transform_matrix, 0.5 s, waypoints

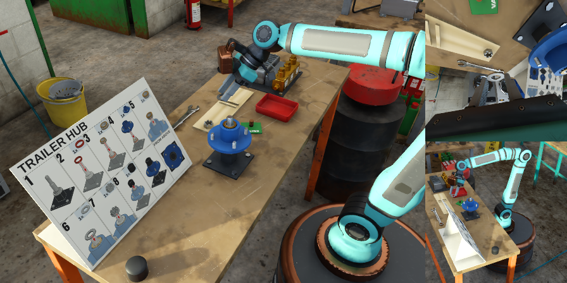R 513 248 1010, 27 53 -80, -89 45 0, 36. Base. Camera -230 868 1644, 60 -46 -65, -61 -79 -1
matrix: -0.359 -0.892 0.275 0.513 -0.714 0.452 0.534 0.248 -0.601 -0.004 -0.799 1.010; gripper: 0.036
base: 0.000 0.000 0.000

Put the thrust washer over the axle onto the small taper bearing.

matrix: -0.524 -0.753 0.398 0.419 -0.600 0.658 0.455 0.311 -0.605 0.000 -0.797 1.065; gripper: 0.026
